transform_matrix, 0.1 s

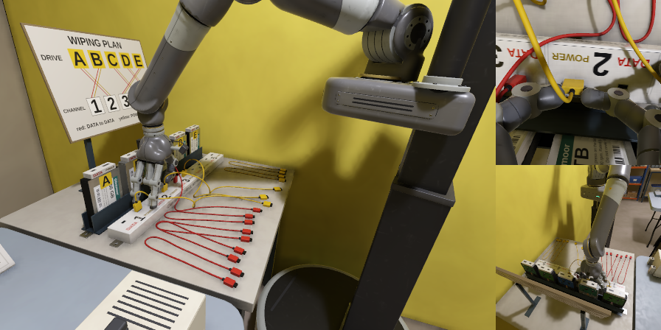R 569 327 60, -2 -8 -100, -35 94 -7, 15, tips 0 -26 160, 30 95 177, 0 13 160, -30 94 176. Base. Camera -53 755 454, 52 -76 -39, -80 -59 8
matrix: -0.938 -0.347 -0.018 0.569 -0.345 0.935 -0.082 0.327 0.046 -0.071 -0.996 0.060; gripper: 0.015; thumb: 0.000 -0.026 0.160; index: 0.030 0.095 0.177; middle: 0.000 0.013 0.160; ring: -0.030 0.094 0.176
base: 0.000 0.000 0.000

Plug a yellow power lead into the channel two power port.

matrix: -0.937 -0.348 -0.031 0.565 -0.345 0.936 -0.072 0.334 0.054 -0.056 -0.997 0.055; gripper: 0.000; thumb: 0.000 0.000 0.144; middle: 0.000 -0.015 0.141; ring: -0.030 0.094 0.177
